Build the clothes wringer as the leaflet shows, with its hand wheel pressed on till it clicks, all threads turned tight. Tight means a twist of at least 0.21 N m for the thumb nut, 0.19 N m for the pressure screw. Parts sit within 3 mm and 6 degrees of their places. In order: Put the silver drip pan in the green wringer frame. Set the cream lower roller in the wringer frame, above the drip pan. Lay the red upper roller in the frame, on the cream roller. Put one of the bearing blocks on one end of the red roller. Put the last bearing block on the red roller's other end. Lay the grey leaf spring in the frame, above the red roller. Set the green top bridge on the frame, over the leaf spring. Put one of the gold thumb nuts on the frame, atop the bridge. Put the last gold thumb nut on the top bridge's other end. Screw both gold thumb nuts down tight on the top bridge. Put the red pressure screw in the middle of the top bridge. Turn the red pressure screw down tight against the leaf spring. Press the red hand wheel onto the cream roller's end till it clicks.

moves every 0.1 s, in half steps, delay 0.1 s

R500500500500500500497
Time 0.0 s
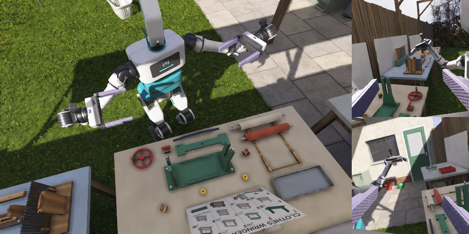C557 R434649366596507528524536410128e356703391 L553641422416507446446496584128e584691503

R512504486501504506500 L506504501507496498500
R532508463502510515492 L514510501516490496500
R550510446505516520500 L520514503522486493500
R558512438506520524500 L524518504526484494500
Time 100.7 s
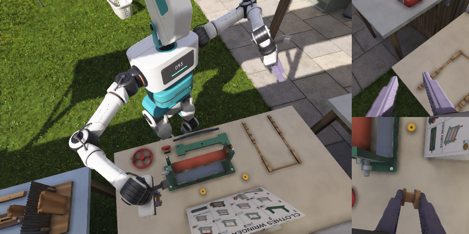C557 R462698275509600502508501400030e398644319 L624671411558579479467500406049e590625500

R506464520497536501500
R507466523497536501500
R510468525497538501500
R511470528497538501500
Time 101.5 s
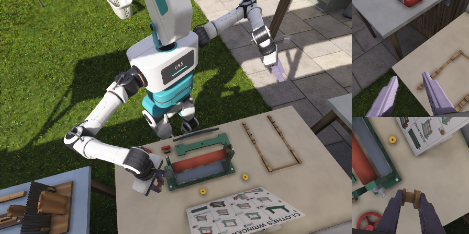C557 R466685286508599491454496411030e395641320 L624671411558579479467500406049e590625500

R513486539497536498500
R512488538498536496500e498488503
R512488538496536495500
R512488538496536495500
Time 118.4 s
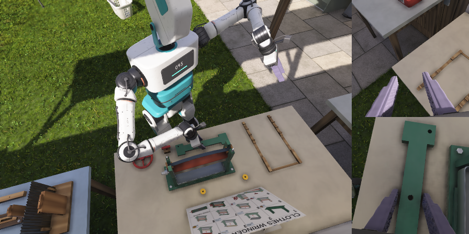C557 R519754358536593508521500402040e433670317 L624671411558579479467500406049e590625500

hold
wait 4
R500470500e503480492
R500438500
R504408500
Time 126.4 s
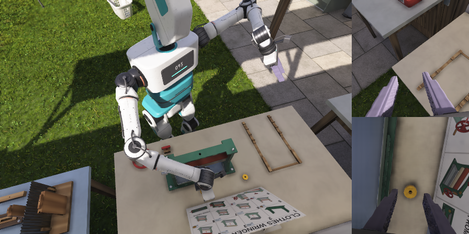C557 R513744289501600500523500403051e445658314 L624671411558579479467500406049e590625500

R500520500
R498538499
R497548501
R498544499
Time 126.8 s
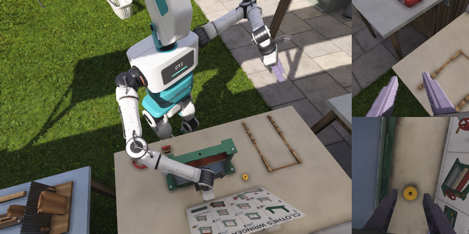C557 R513748289500600500523500403051e446660315 L624671411558579479467500406049e590625500

R500526500
hold
R500500500
R500500500500500500460
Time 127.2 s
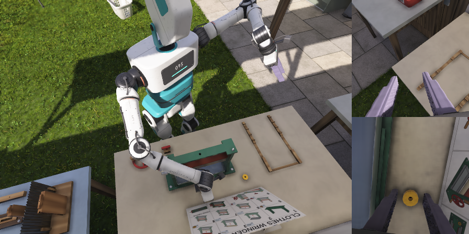C557 R513754289500600500523500403051e448663316 L624671411558579479467500406049e590625500

R500500500500500500460
R500500500500500500460
hold
R500500500500500500460
hold
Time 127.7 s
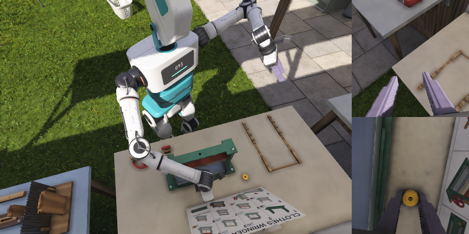C557 R513755289500600500523500403029e448663316 L624671411558579479467500406049e590625500

hold
hold
R500472500
R500442500
R501416498500498500500
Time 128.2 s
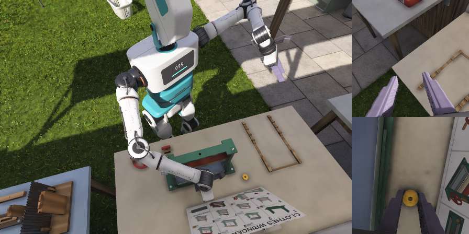C557 R513750289500600499523499403029e447662316 L624671411558579479467500406049e590625500

R500404500502496501500
R502396504502490501500
R504396509500484500500e494448491
R507398516499480502500e499448494
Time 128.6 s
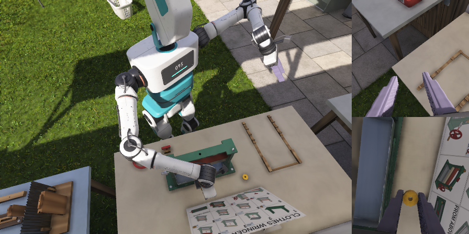C557 R514727289500600499530499405029e443649313 L624671411558579479467500406049e590625500

R509400520502480501500e502452497
R514404527502480501500
R515406536500482500500
R519410545500482500500
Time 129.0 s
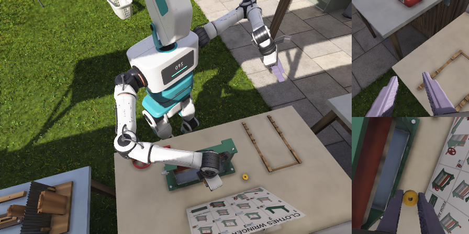C557 R516705295500600499544499410029e443640313 L624671411558579479467500406049e590625500

R523414550502480501500
R528420557502480501500
R530428566500482500500
R534436573500482500500
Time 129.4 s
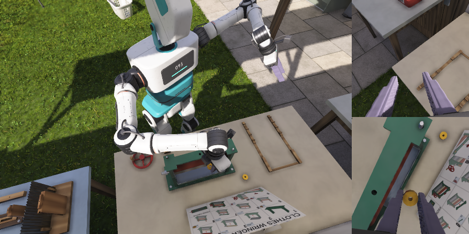C557 R522688308500600499556500417029e448632314 L624671411558579479467500406049e590625500

R537444577502480501500
R536450582502480501500
R537454584500482500500
R539456585500482500500e544458528
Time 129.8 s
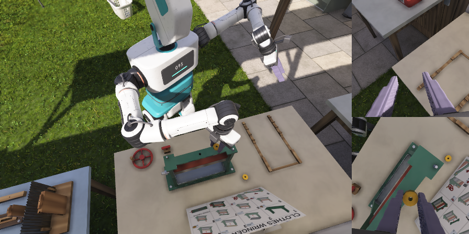C557 R529677323499600499567500425029e455627317 L624671411558579479467500406049e590625500

R540456584500480500500e547448534
R540460584500480500500e546458536
R536470582501482498500
R525500558503486499500
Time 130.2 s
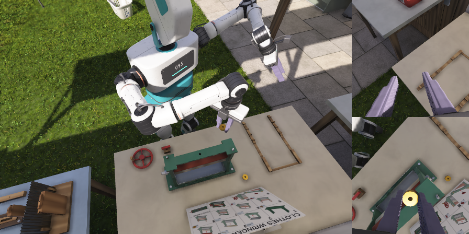C557 R538668344499600499578500437029e468617326 L624671411558579479467500406049e590625500

R514528530503492499500
R505526510
R502510501500498500500
R500500500
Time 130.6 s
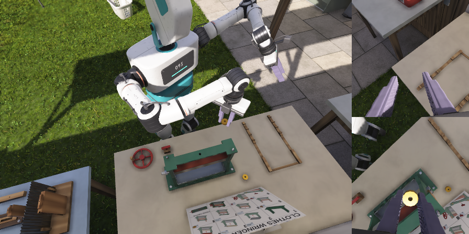C557 R540672348499600500580500441029e470619326 L624671411558579479467500406049e590625500

hold
hold
B501500494
B501500483
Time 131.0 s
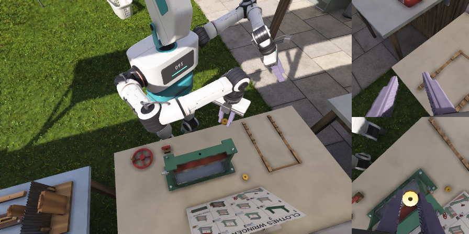C557 R540672348499600500580500440029e470619326 L624671411558579479466499406049e591625499

B502500470
R498500496 L499500497 B503500459
L499500497 B505500449
R498500499500502500500 L499500497 B506500440
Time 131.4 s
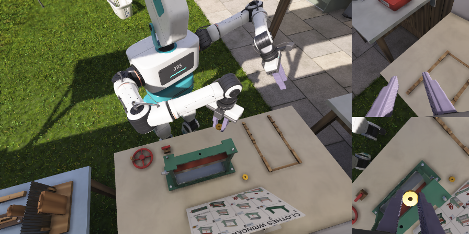C557 R529672338499600500573500431029e457619326 L621671391555579472455500411049e598625483

L499500497 B506499433
B506499428
B506500425
L498500499 B506500424
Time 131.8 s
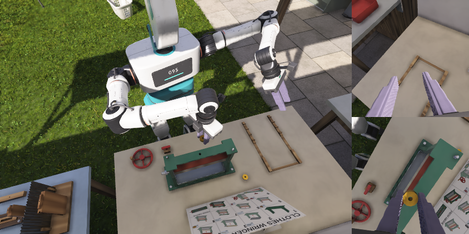C557 R508672325499600500555500417029e435619328 L609671357548579461437500422049e606624452

R500500500 L500500500 B506499425
B506499427
B506500432
B505500439
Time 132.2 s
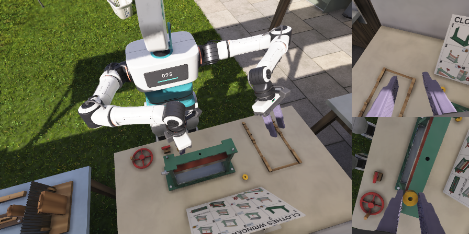C557 R483672317499600500536500407029e413619336 L588671325538579452422500438049e607624419

B504500448
B504500457
R502498500 L502500502500500500500 B503500468
B502500480
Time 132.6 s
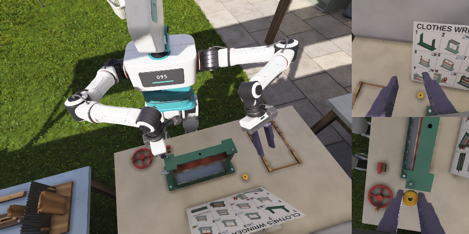C557 R468672315499600500523500403029e401619343 L573671309531579447414500449049e605624399

L502500502
R502500502 L503500504
hold
hold
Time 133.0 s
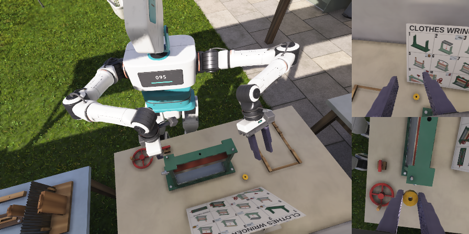C557 R467672315499600500522500402029e400619344 L572671308531579447413500450049e604625397

hold
R500526500
R502550500500498500500
R504558499
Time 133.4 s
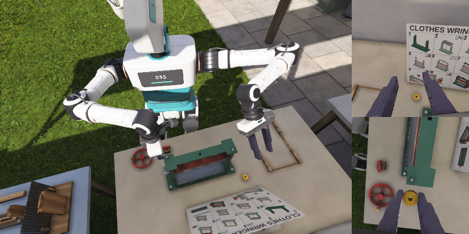C557 R467677315499600500522500402029e399622343 L572671308531579446413500450049e604625397

R502550500500498498500
R500530502
hold
hold
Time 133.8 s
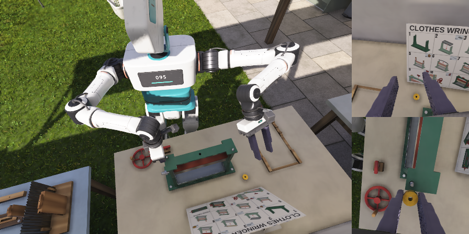C557 R467684315500600500523500403029e398625343 L572671308531579446413500450049e604625397

hold
R519502503
R535506507
R529512506
R510518502
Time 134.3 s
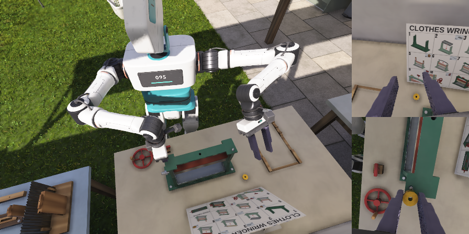C557 R472685316500600500523500403029e403626342 L572671308531579446413500450049e604625397

R500520500
R500518500
R500510500
hold
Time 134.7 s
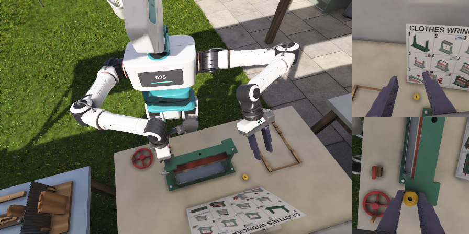C557 R472689316500600500523500403029e402627342 L572671308531579446413500450049e604625397

hold
L500520498508506499500
L502540498516512498500
L502556498522518499500
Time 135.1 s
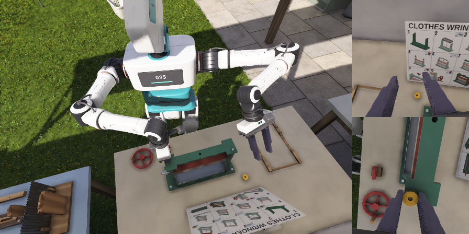C557 R472689316500600500523500403029e402627342 L572675308529582450411503454049e604625396

L501564496524522498500
L501568496526524500500
L502568498526524500500
L502566498524524500500
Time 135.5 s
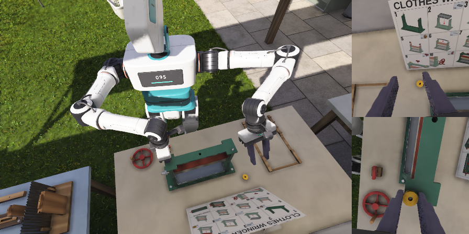C557 R472689316500600500523500403029e402627342 L573690307522590462405511472049e603626392

L502566498525526502500
L499566496525526504500
L502566498523526505500
L502566498523526505500
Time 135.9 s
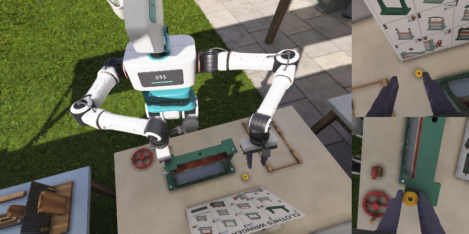C557 R472689316500600500523500403029e402627342 L573704306514596476401512493049e601628387

L502566498521526505500
L500566498521526507500
L500566500521528507500
L500564500520528509500
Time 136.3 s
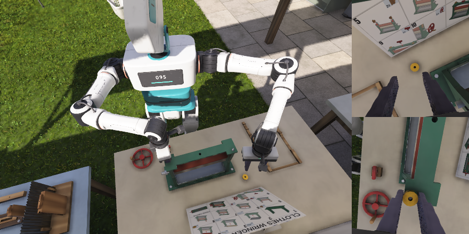C557 R472689316500600500523500403029e402627342 L573719306506599491401507515049e598631378

L500566500518526509500
L500578498511518506500
L499588496504508501500
L502580498502502500500
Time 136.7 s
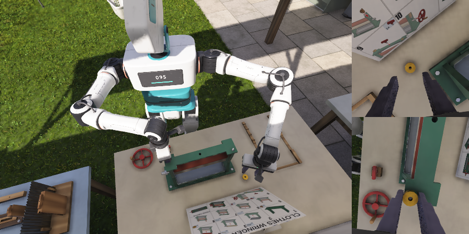C557 R472689316500600500523500403029e402627342 L573733306500600500404500528049e595636373

L502560498
L500532498
hold
L500500500
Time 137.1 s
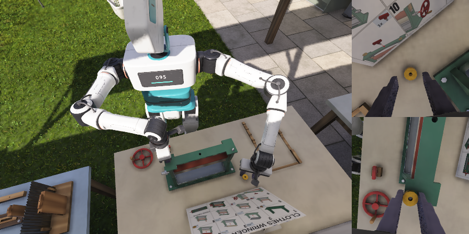C557 R472689316500600500523500403029e402627342 L573744306500600501404500528049e592641369

hold
L500502500
L500520500e497504492
L500540500e490514489
L500548498e488518488
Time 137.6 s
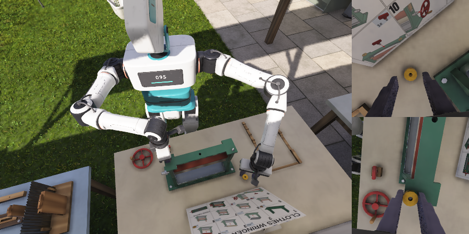C557 R472689316500600500523500403029e402627342 L573747306500600501404500528049e591643367

L502544500
L500526500
L500508500498500500500
hold
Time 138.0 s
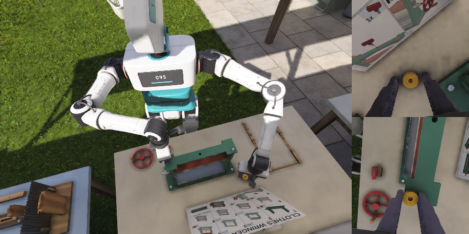C557 R472689316500600500523500403029e402627342 L573755306500600501404500529049e589645366

L500500500500500500460
L500500500500500500460
L500500500500500500460
hold
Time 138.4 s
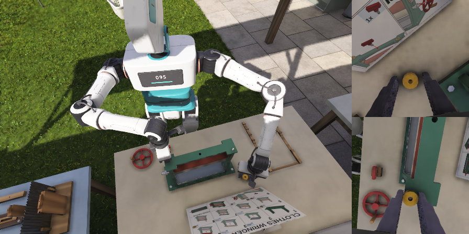C557 R472689316500600500523500403029e402627342 L573755306500600500404500529049e590645366

hold
L500500500500500500468
hold
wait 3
L500472498
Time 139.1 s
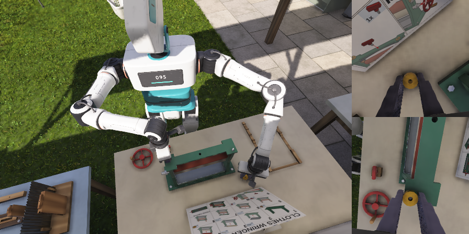C557 R472689316500600500523500403029e402627342 L573755306500600500404500528028e590645366

L500440498
L500414498
L500402502
L498396502
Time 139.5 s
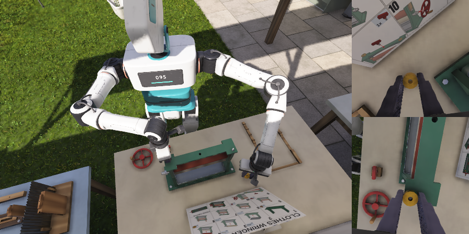C557 R472689316500600500523500403029e402627342 L573740306500600499404500529028e594638371

L496396503e512458523
L493396505e507458517
L489398510e507462519
L486398514
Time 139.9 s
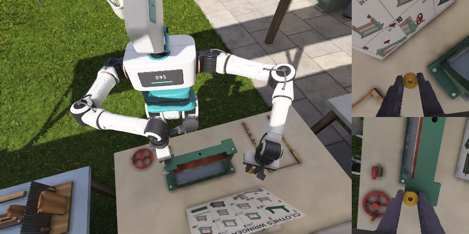C557 R472689316500600500523500403029e402627342 L572717307500600499404500529028e596629376

L480400517
L473404524
L466408531
L455418539
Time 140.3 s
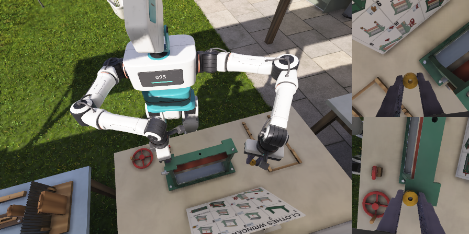C557 R472689316500600500523500403029e402627342 L567696311500600499404500528028e598624381

L445432549e501472518
L436446556
L436460558
L452494544
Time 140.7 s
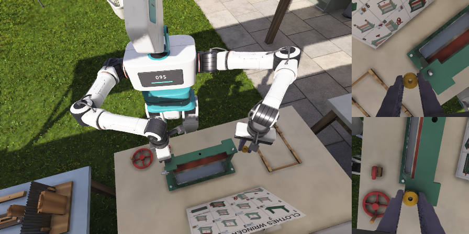C557 R472689316500600500523500403029e402627342 L555682322501600499404501529028e598619384

L473524522
L489526508
hold
hold
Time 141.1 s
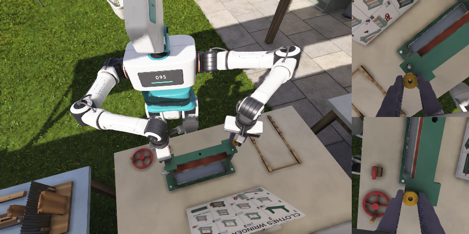C557 R472689316500600500523500403029e402627342 L550684327500600500404500528028e598620384

L500500500
L499500496
L495504481
L491508467
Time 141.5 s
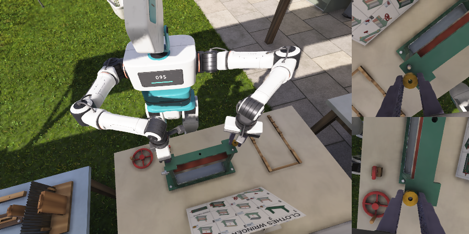C557 R472689316500600500523500403029e402627342 L549685326500600500404500529028e597619383

L492514475
L496518488
L500520498
L500518500
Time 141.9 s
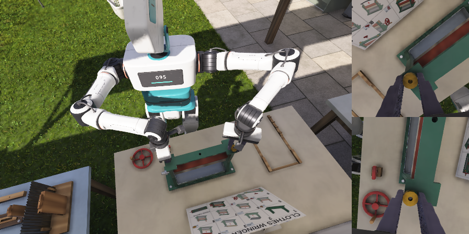C557 R472689316500600500523500403029e402627342 L548688322500600500404500529028e596620380

L500510500
hold
hold
R500502500500546500500 L502504500502546500500e500498500
R500502500500592500500 L502504500502592500500
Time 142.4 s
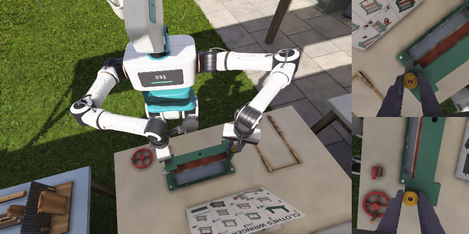C557 R472689316500600500523500403029e402627342 L548689322500600500404500529027e596620380

R500502500500610500500 L502504500500610500500
R500502500500612500500 L502504500500612500500
R500502500500612500500 L502504502500612500500e500504500
R500502500500610500500 L502504502500612500500
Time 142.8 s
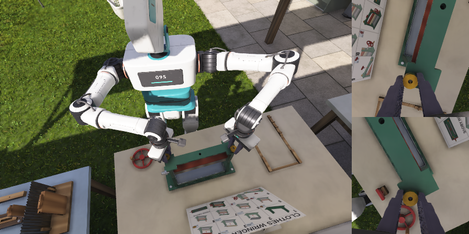C557 R472689316500600500441500419029e402625342 L548689322500600500458500591027e596622380

R500502500500610500500 L502504502502612500500
R500502500500610502500e505482503 L500504502502612500500
R500502500500610500500 L500504502500612500500
R500502500498612500500 L502504502500612500500
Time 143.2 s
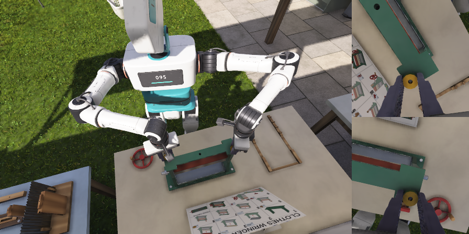C557 R473689316500600500401500489029e402622343 L548689322500600500539500592027e597623380

R500502500498612502500 L502504502502612500500e500504498
R500502500500604500515 L502504502502604500517
R500502500500564500500 L502504502500566500500
R500502500500522502500
